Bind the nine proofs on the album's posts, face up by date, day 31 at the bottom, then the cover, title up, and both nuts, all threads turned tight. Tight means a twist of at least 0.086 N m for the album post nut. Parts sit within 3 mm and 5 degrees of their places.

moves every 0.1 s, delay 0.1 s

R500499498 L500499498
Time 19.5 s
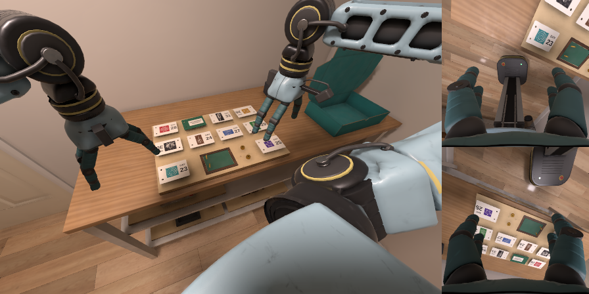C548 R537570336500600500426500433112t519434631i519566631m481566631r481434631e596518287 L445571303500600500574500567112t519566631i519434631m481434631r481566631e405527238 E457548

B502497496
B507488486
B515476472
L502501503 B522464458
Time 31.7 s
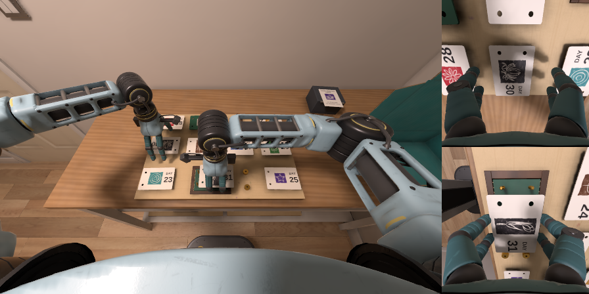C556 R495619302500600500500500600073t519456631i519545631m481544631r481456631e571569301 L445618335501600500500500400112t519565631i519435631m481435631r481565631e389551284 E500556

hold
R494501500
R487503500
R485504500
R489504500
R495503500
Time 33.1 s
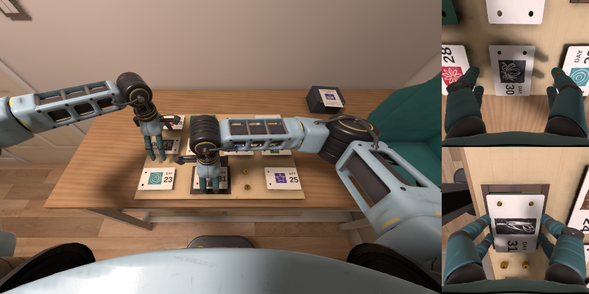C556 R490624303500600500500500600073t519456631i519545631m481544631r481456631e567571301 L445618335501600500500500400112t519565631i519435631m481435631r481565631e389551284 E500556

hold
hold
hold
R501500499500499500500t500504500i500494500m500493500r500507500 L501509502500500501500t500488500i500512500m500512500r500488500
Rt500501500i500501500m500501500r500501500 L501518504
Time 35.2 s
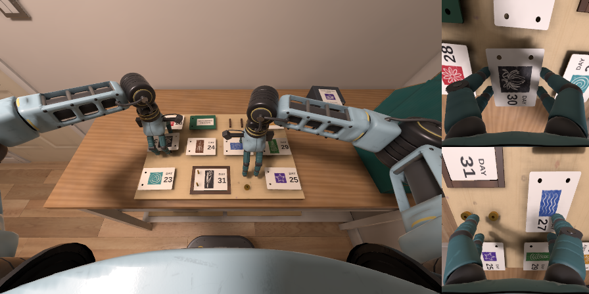C556 R528618323499600500500500600112t519435631i519566631m481565631r481435631e599564289 L448618335500600500516500401072t519544631i519455631m481456631r481544631e391551286 E500556

R558503530 L534496476500438500500e511497511
R546502523 L536498475500435500500e514497513
R531502515 L536500474500434500500
R518502509 L535500474500434500500
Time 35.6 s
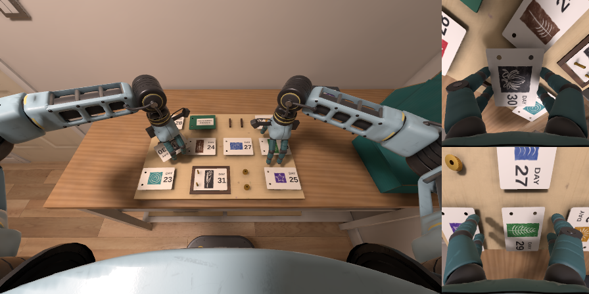C556 R547619333499600500500500600112t519435631i519566631m481565631r481435631e606562283 L459617327500600500576500435072t519544631i519455631m481456631r481544631e394550289 E500556

R508501504 L535500474500434500500
L535500474500434500500
L536500474501434500500
L536500474501434499500
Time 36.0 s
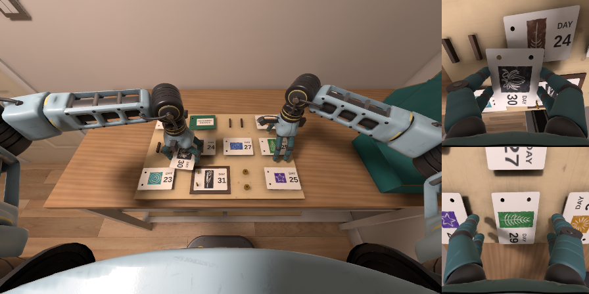C556 R550619335500600500500500600112t519435631i519566631m481565631r481435631e606562283 L471617319499600500600501506072t519544631i519455631m481456631r481544631e401552294 E500556

L536500475501434499500e525502515
L535500475500434499500
L535500475500434499500
R500500499 L535500475500436499500
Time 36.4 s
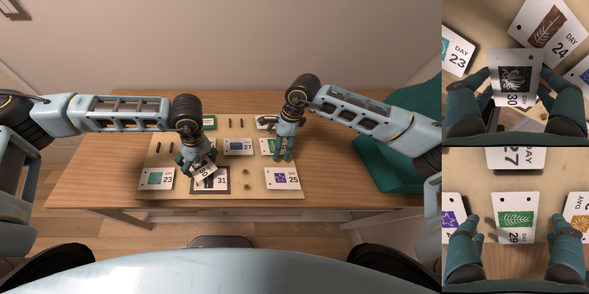C556 R550619335500600500500500600112t519435631i519566631m481565631r481435631e606562283 L483617311499600501568500574072t519544631i519455631m481456631r481544631e410553299 E500556

L530503478500444500500
L523505482500455500500
L515506488500470500500
L509505492500482499500
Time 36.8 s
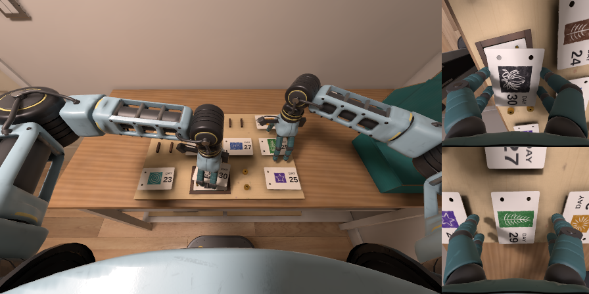C556 R550619335500600500500500600112t519435631i519566631m481565631r481435631e606562283 L493618304499600500512500599072t519544631i519455631m481456631r481544631e418555302 E500556

L504503496500491499500
hold
hold
hold
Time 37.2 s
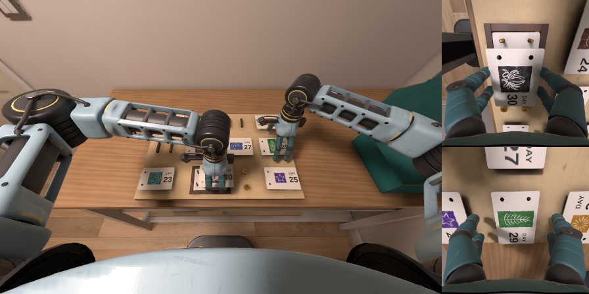C556 R550619335500600500500500600112t519435631i519566631m481565631r481435631e606562283 L495619303500600500500500600072t519544631i519455631m481456631r481544631e419556302 E500556

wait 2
R498499499 L498499499
hold
L498500499
hold
R499499499
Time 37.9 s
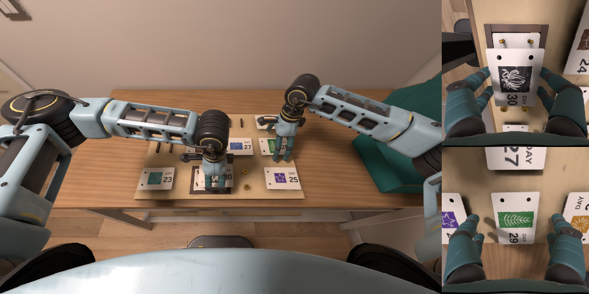C556 R550619335500600500500500600112t519435631i519566631m481565631r481435631e606562283 L494619303500600500500500600072t519544631i519455631m481456631r481544631e418556302 E500556

hold
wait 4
L493501500
L486502500
L484504500
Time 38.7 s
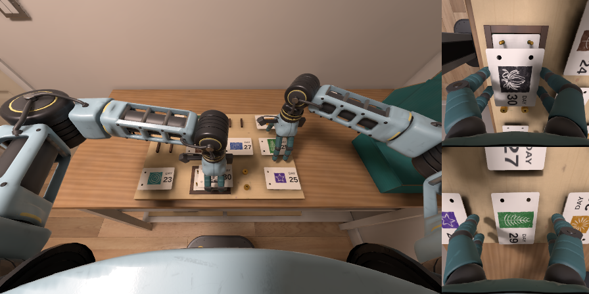C556 R550619335500600500500500600112t519435631i519566631m481565631r481435631e606562283 L493620303500600500500500600072t519544631i519455631m481456631r481544631e417556302 E500556

L487504500
L493504500
L497504499
L499504499
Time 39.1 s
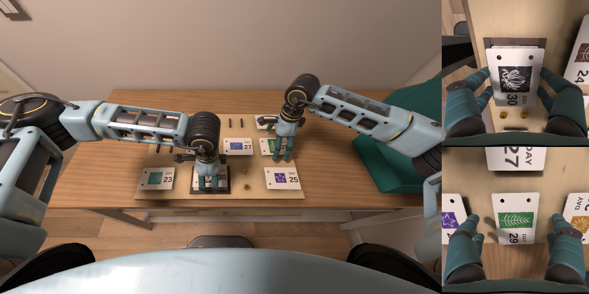C556 R550619335500600500500500600112t519435631i519566631m481565631r481435631e606562283 L490621303500600500500500600072t519544631i519455631m481456631r481544631e414557301 E500556

L500505499
L500505499
L500506499
L499506499
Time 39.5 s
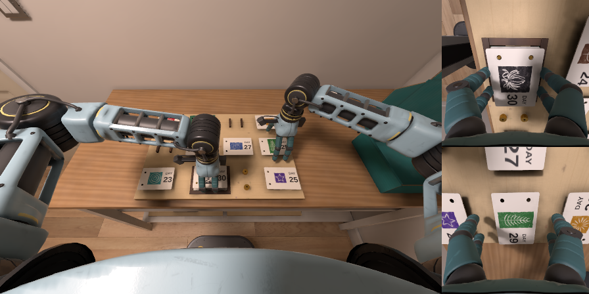C556 R550619335500600500500500600112t519435631i519566631m481565631r481435631e606562283 L490623303500600500500500600072t519544631i519455631m481456631r481544631e414557301 E500556

L499505499
L499503499
hold
hold
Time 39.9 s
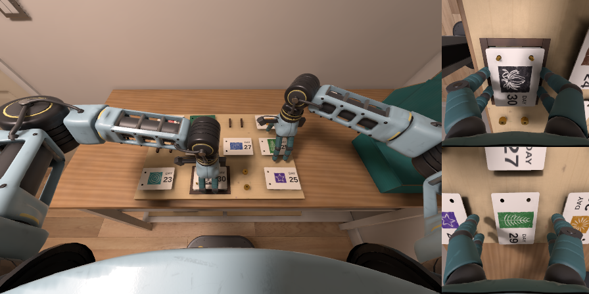C556 R550619335500600500500500600112t519435631i519566631m481565631r481435631e606562283 L489624303500600500500500600072t519544631i519455631m481456631r481544631e414558300 E500556

hold
R499507500t500512500i500489500m500489500r500512500 Lt500496500i500507500m500507500r500494500
R499514500500499500500 Lt500499500i500499500m500499500r500499500
R499516500t500511500i500490500m500489500r500512500 Lt500502500i500498500m500498500r500502500
R499513499t500510499i500490499m500490499r500511499 Lt500504500i500496500m500496500r500504500
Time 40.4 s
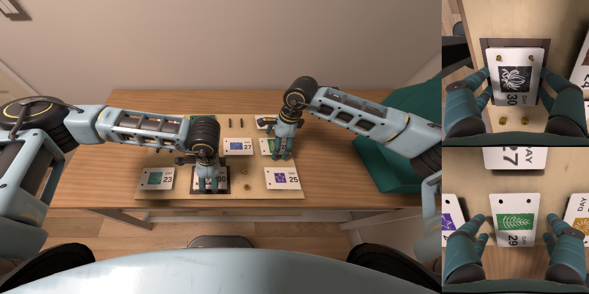C556 R550623335500600500499500600093t519446632i519556632m481555632r481446631e605563283 L489624303500600500500500600075t519544631i519453631m481454631r481545631e414558300 E500556

Rt500511499i500490499m500490499r500511499 L500498499t500512500i500490500m500490500r500511500
Rt500509500i500490500m500490500r500505500 L500495499t500520500i500480500m500480500r500521500
Ri500496500m500496500r500505500 L500488499t500515500i500484500m500484500r500517500
Rt500501500i500499500m500499500 L498482501t500509499
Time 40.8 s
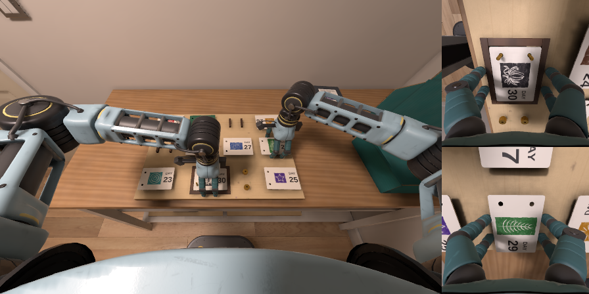C556 R550625335500600500499500600075t519455631i519547631m481546631r481454631e605564283 L490623303500600500500500600109t519562631i519437632m481438632r481562632e414558301 E500556

Rt500505500i500494500m500495500r500509500 L492481510
Rt500509500i500488500m500488500r500513500 L483486521t500501500
R499497499t500510500i500485500m500484500r500515500 L472492537
R499494499i500485500 L464496549e477494489
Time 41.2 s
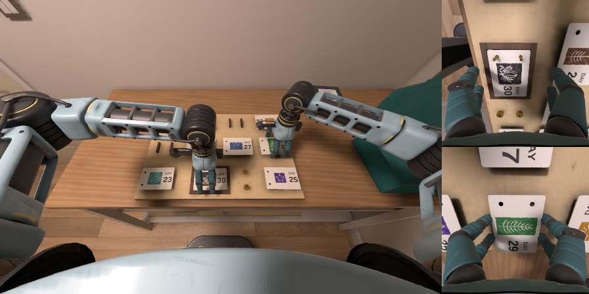C556 R550625335500600500499500600073t519457631i519546631m481546631r481457631e605564283 L485618309500600500500500600112t519565631i519435631m481435631r481565631e410555299 E500556

R499487500 L458498557e479495489
R498482498 L456499559500500500500e482496490
R488481492 L456500559e486497492
R476484484 L456500559
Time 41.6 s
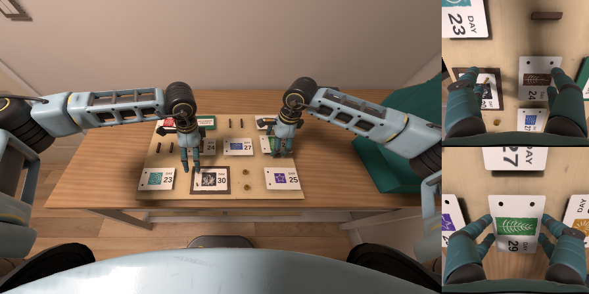C556 R549620335500600500499500600073t519457631i519546631m481546631r481457631e606563283 L472618329500600499501501600112t519565631i519435631m481435631r481565631e403554295 E500556

R459490475 L457500560
R447493469 L457499560
R439496464 L457502560
R437498462500501500500 L458503558
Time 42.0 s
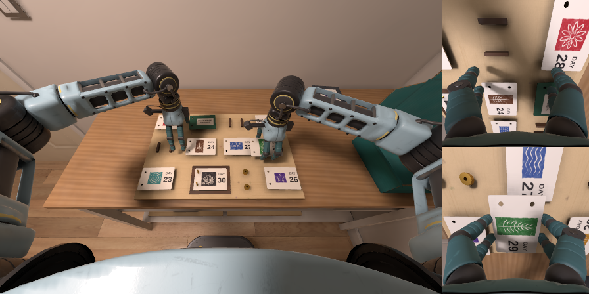C556 R533617326500600500499500600073t519457631i519546631m481546631r481457631e600563288 L457617349500600499500501600112t519565631i519435631m481435631r481565631e404553296 E500556

R436499461 L463503550
R437500461 L471502540
R437500462 L481501526
R439500462 L489501515
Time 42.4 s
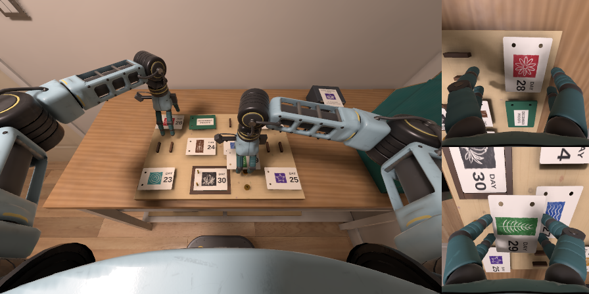C556 R512617313501600500500500600073t519457631i519546631m481546631r481457631e586566296 L446618364500600499500501600112t519565631i519435631m481435631r481566631e409554298 E500556

R447502467 L495501506
R458505473500501501500
R472506483
R483505489
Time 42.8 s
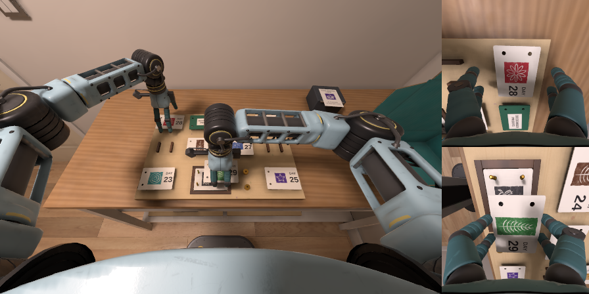C556 R496618304501600500501500600073t519457631i519546631m481546631r481457631e572568301 L445619366500600500500500600112t519565631i519435631m481435631r481565631e410555299 E500556

hold
R498501497
L501499499
hold
hold
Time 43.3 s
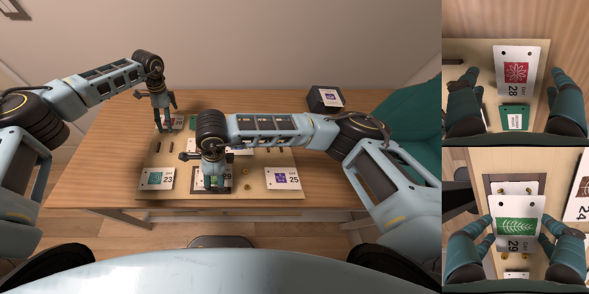C556 R494619303500600500501500600073t519457631i519546631m481546631r481457631e570569301 L445619366500600500500500600112t519565631i519435631m481435631r481565631e410555299 E500556

hold
hold
R502500499 L502499499
hold
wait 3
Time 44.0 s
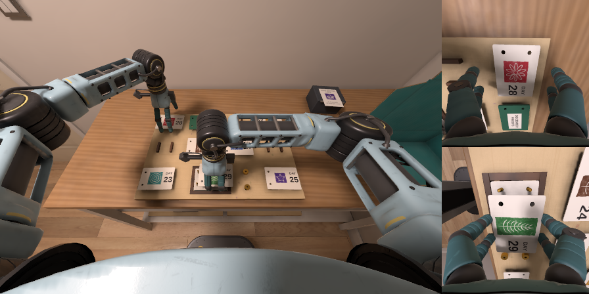C556 R494619303500600500501500600073t519457631i519546631m481546631r481457631e570569301 L446619366500600500500500600112t519565631i519435631m481435631r481565631e410555299 E500556

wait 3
R494500499500499500500
R489500498500498500500
R487502498
R490503498
R495504498
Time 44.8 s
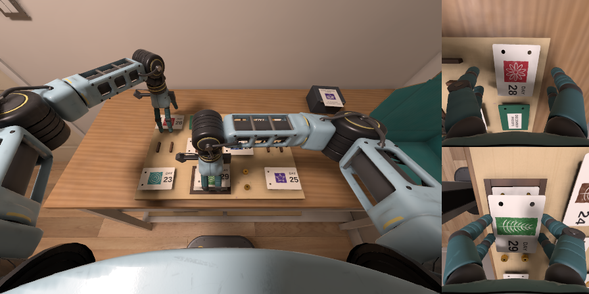C556 R491619303500600500500500600073t519457631i519546631m481546631r481457631e567569301 L446619366500600500500500600112t519565631i519435631m481435631r481565631e410555299 E500556

R498504499
R500504499
R501504499
R501505499
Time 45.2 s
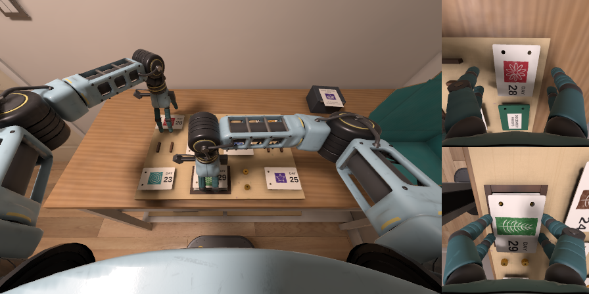C556 R490621303500600500499500600073t519457631i519546631m481546631r481457631e566570301 L446619366500600500500500600112t519565631i519435631m481435631r481565631e410555299 E500556

R501507499
R501507499
R501506499
hold
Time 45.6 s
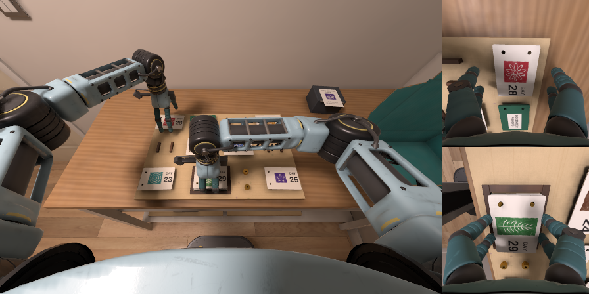C556 R490623303500600500499500600073t519457631i519546631m481546631r481457631e566571301 L446619366500600500500500600112t519565631i519435631m481435631r481565631e410555299 E500556

hold
hold
hold
R500500499500499500500t500505500i500493500m500493500r500507500 L500508499t500488500i500511500m500511500r500489500
Rt500501500i500501500m500501500r500501500 L500515499500501500500
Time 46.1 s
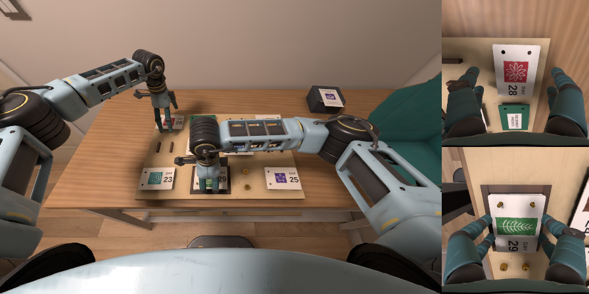C556 R490624303500600500499500600073t519457631i519546631m481546631r481457631e566571301 L446619366500600500500500600112t519564631i519435631m481435631r481565631e410555299 E500556

Rt500498500i500502500m500502500r500498500 L500517499500502500500t500489500i500511500m500511500r500489500
R501499499t500496500i500504500m500504500r500496500 L500513499t500489499i500510499m500510499r500490499
R501497499t500488500i500510500m500510500r500488500 Lt500489499i500510499m500510499r500490499
R501495499500501500500t500479500i500519500m500519500r500479500 Lt500496500i500510500m500510500r500490500
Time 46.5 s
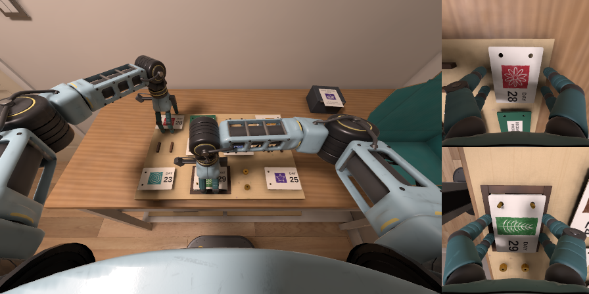C556 R490624302500600500499500600079t519454631i519549631m481549631r481454631e566571301 L445624366500600500502500600083t519548631i519449631m481449631r481551631e411557299 E500556

R501488499t500484500i500515500m500515500r500482500 Lt500496500i500504500m500504500r500496500
R502482500t500490499 Li500501500m500501500r500499500
R510481507i500502500 Lt500493500i500505500m500505500r500495500
R521485517t500499500r500499500 Lt500490500i500512500m500511500r500489500
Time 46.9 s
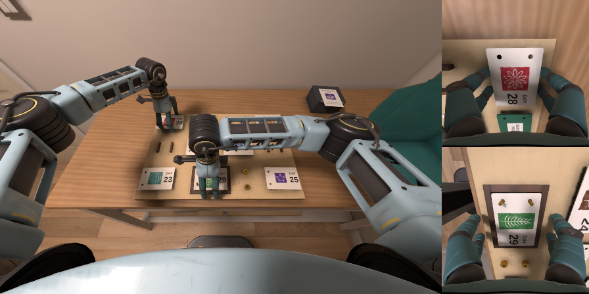C556 R490620303500600500499500600112t519436631i519566631m481565631r481435631e567569302 L445625366500600500502500600075t519545631i519453631m481454631r481546631e411557299 E500556

R535491529 L501497499t500489500i500516500m500515500r500486500
R545494537 L501494499
R552496543 L501487499
R554496544 L502482497
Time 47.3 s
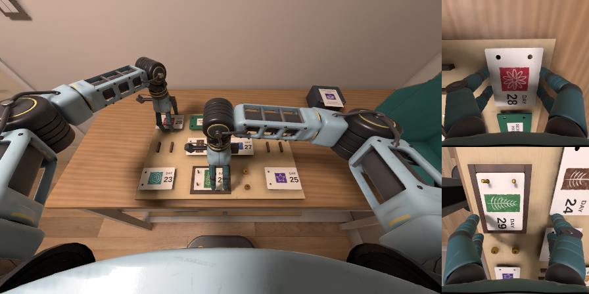C556 R501617313500600500499500600112t519435631i519566631m481565631r481434631e579566299 L445624366500600500502500600072t519543631i519454631m481455631r481544631e411557299 E500556

R554497545 L509481487i500514500
R552497544 L518484475
R545497538 L530488460
R536497530 L539493448
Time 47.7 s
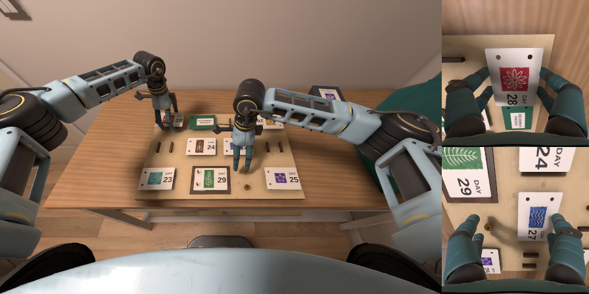C556 R519616328500600499499501600112t519435631i519565631m481565631r481434631e590563295 L449618362500600500502500600072t519543631i519454631m481455631r481544631e407554297 E500556

R524498519 L545497441500499500500
R515499511 L547499438e495498497
Re500502499 L548499437e500497502
L548500437e507499504
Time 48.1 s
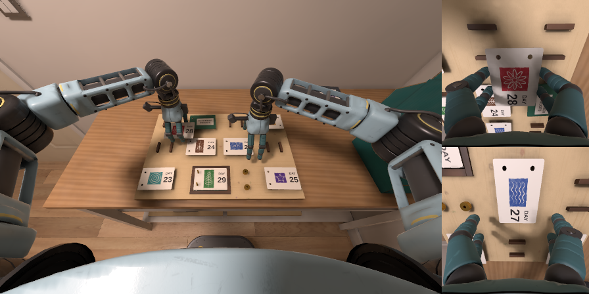C556 R527616335500600500499500600112t519435631i519565631m481565631r481434631e592563294 L463617343499600501501499600072t519543631i519454631m481455631r481544631e404553295 E500556

R501500500 L548500437e512500507
L548500437
L548500437499499499500
L547500438
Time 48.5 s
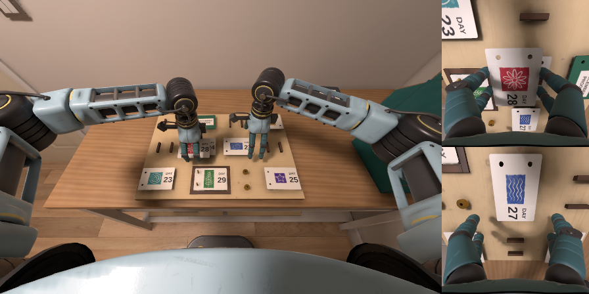C556 R528616335500600500499500600112t519435631i519565631m481565631r481434631e592563294 L479617323499600501501499600072t519543631i519454631m481455631r481544631e408553298 E500556

L540503446
L532506457
L521507471
L513505482
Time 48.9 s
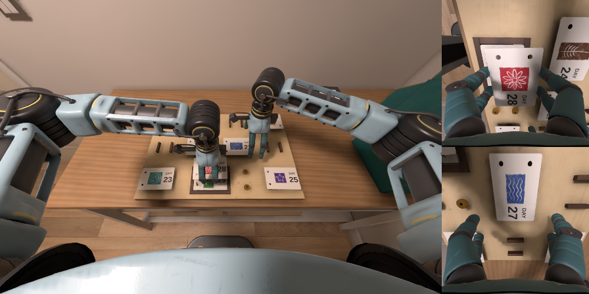C556 R528616335500600500499500600112t519435631i519565631m481565631r481434631e592563294 L492618306500600501500499600072t519543631i519454631m481455631r481544631e417555302 E500556

L506503491
hold
hold
hold
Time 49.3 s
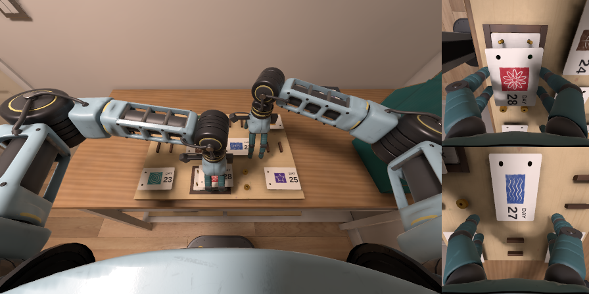C556 R528616335500600500499500600112t519435631i519565631m481565631r481434631e592563294 L494619303500600500500500600072t519543631i519454631m481455631r481544631e418556302 E500556

hold
hold
R499499498
R498499498 L499500499
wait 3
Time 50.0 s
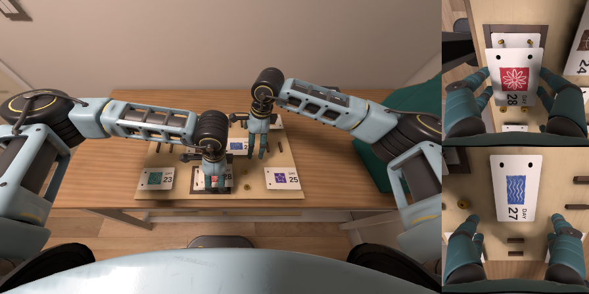C556 R527616335500600500499500600112t519435631i519565631m481565631r481434631e592563294 L494620303500600500500500600072t519543631i519454631m481455631r481544631e418556302 E500556

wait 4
L493500499500501500500
L487501500500502500500
L485502500
L489503499500502500500
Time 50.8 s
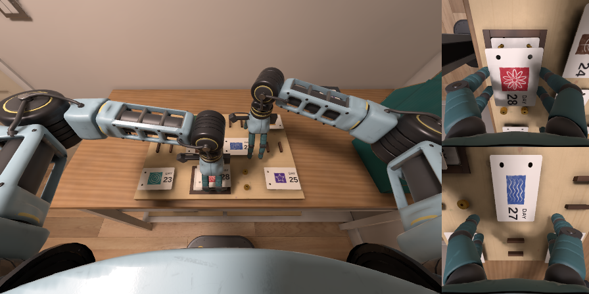C556 R527616335500600500499500600112t519435631i519565631m481565631r481434631e592563294 L491620303500600500502500600072t519543631i519454631m481455631r481544631e415556301 E500556

L494503499
L498504499
L499504499
L500505499
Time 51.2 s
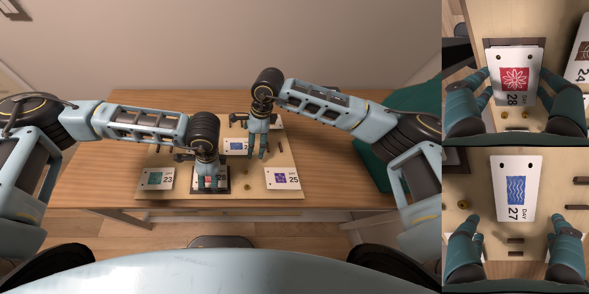C556 R527616335500600500499500600112t519435631i519565631m481565631r481434631e592563294 L490621303500600500503500600072t519543631i519454631m481455631r481544631e414556301 E500556

L500506499
L500506499
L500506499
L500505499
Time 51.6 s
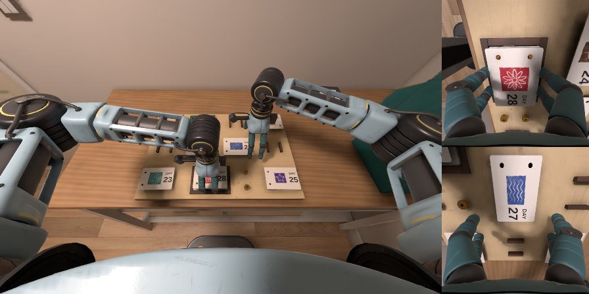C556 R527616335500600500499500600112t519435631i519565631m481565631r481434631e592563294 L490623303500600500503500600072t519543631i519454631m481455631r481544631e414557300 E500556

hold
L499502499
hold
hold
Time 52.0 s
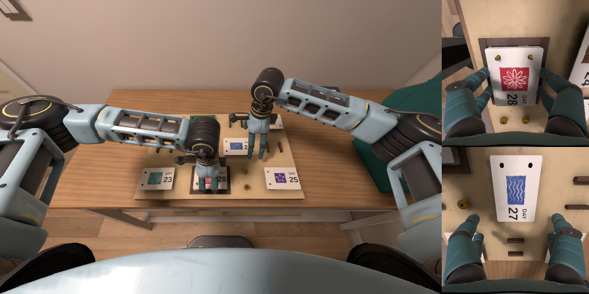C556 R527616335500600500499500600112t519435631i519565631m481565631r481434631e592563294 L490624303500600500503500600072t519543631i519454631m481455631r481544631e414558300 E500556

hold
R488503499 L500499499500499500500t500493500i500510500m500510500r500492500
R477506499 Lt500498500i500504500m500503500r500497500
R468509499 Lt500501500i500499500m500499500r500501500
R468509499 Lt500503500i500497500m500497500r500503500
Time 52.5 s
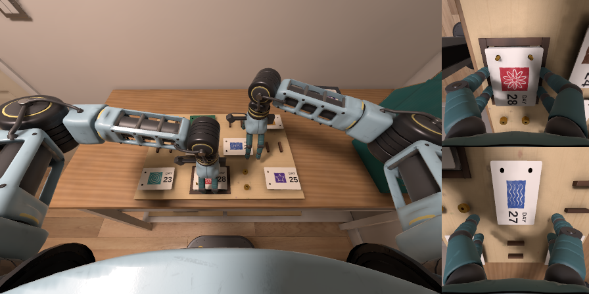C556 R523617335500600500499500600112t519435631i519565631m481565631r481434631e587564296 L490624303500600500502500600074t519543631i519454631m481454631r481544631e414558301 E500556

R476507499 L499498499500501500500t500505500i500495500m500495500r500505500
R485504498 L500495499t500518500i500483500m500483500r500517500
R493501499 L500488499t500520500i500482500m500482500r500519500
L499482501t500515500i500487500m500486500
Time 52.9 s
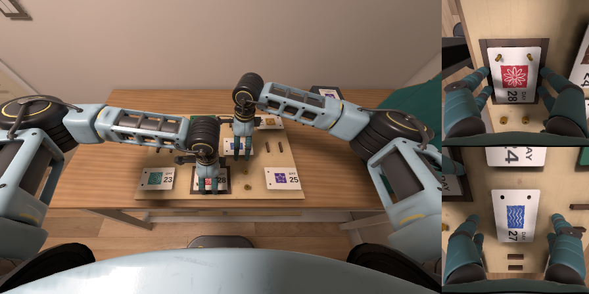C556 R516619335501600500500500600112t519435631i519565631m481565631r481434631e582565298 L490624303500600500503500600095t519555632i519443632m481444632r481554632e414557300 E500556

L490481510r500507499
L478484521500499500500
L462489537
L450493548
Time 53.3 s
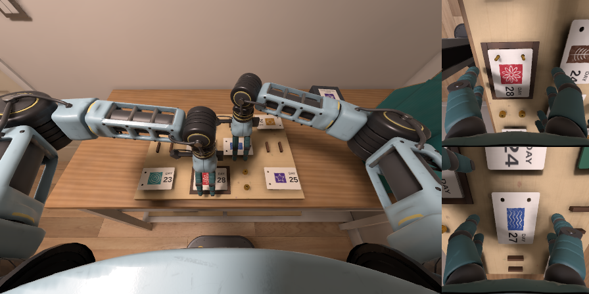C556 R515619335500600500499500600112t519435631i519565631m481565631r481434631e582565298 L485618307500600500502500600112t519565631i519434631m481434631r481565631e408554298 E500556

L442495555500499501500e466493480
L441496556500498501500e472493482
L449496549
L460497539
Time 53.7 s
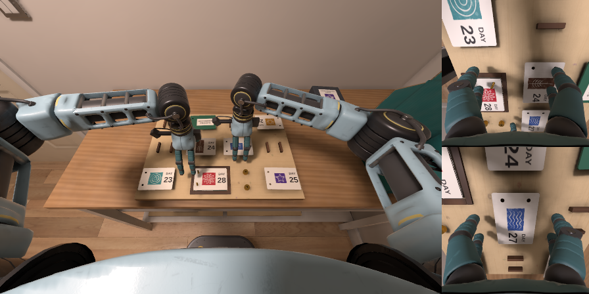C556 R515620335500600500499500600112t519435631i519565631m481565631r481434631e582566298 L467616326500600499501501600112t519565631i519434631m481434631r481565631e398553292 E500556

L473497525
L484498515
L492499506
hold
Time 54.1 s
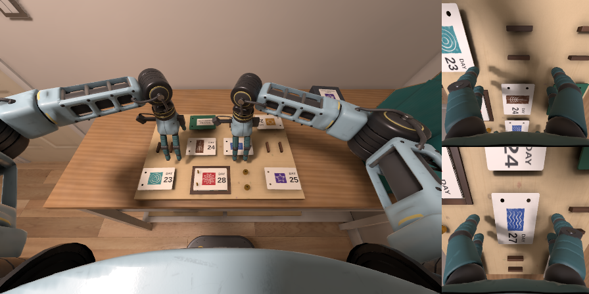C556 R515619335500600500499500600112t519435631i519565631m481565631r481434631e582565298 L458615335500600499500501600112t519565631i519434631m481434631r481565631e396552290 E500556

hold
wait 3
L501499499
L502499499
hold
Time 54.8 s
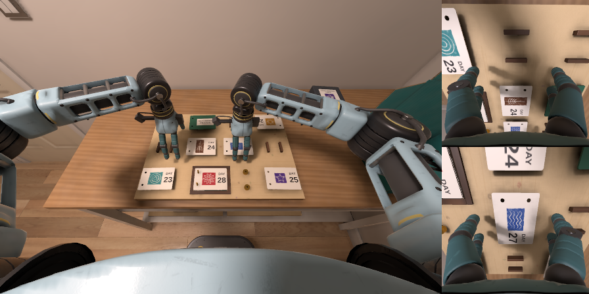C556 R515619335500600500499500600112t519435631i519565631m481565631r481434631e582565298 L458615335500600500500500600112t519565631i519434631m481434631r481565631e396552290 E500556

hold
hold
hold
R500508499500501501500t500512500i500489500m500488500r500512500
R500515499
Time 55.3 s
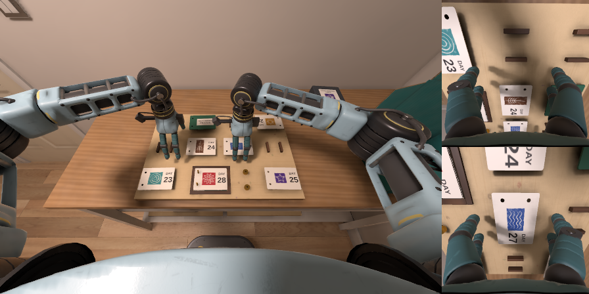C556 R515620335500600500500500600110t519438632i519564632m481564632r481436632e582566298 L458615335500600500500500600112t519565631i519434631m481434631r481565631e396552290 E500556

R500517499t500511499i500490499m500489499r500511499
R501512499500501500500t500510499i500491499m500490499r500510499
R501507499t500511500i500490500m500489500r500511500
Rt500506500i500489500m500495500r500510500
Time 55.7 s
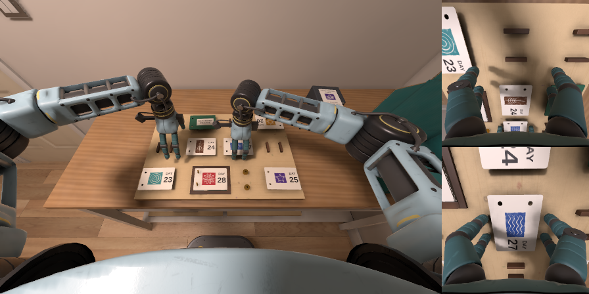C556 R515625335500600500501500600081t519453631i519551631m481549631r481451631e582568298 L458615335500600500500500600112t519565631i519434631m481434631r481565631e396552290 E500556

Rt500504500i500496500m500495500r500505500
Rt500501500i500501500m500499500r500500499
Rt500505500i500496500m500494500r500504500
R500499499t500508500i500489500m500489500r500511500
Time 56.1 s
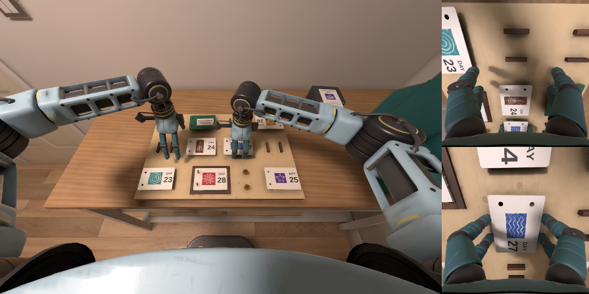C556 R515625335500600500501500600076t519456631i519548631m481547631r481454631e582568298 L458615335500600500500500600112t519565631i519434631m481434631r481565631e396552290 E500556

R500497499t500510500i500485500m500485500r500515500
R500494499r500513500
R500487499
R499482497
